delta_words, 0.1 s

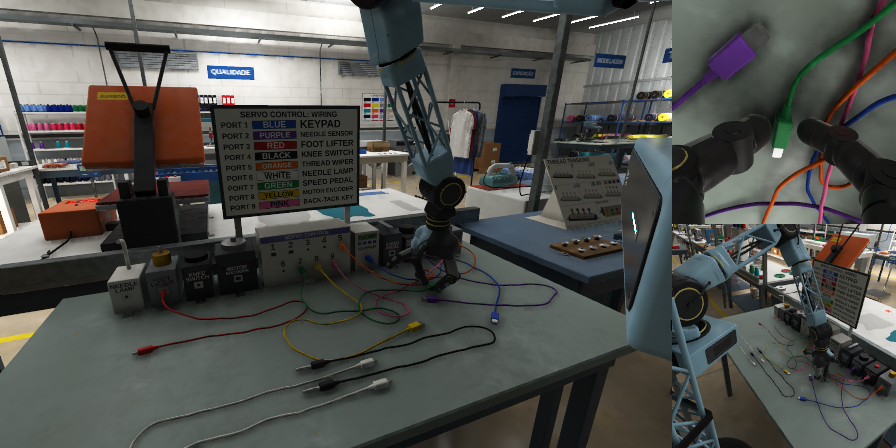R 261 425 811, 4 98 18, -67 -10 73, 19, tips 0 -21 175, 30 124 157, 0 20 178, -30 124 157. Camera 451, 0 30 95, 100 1 0

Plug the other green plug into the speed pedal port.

R down 2 away 1 tipnear 3 tipright 3 open 3t500496502i500500500m500500500r500500500
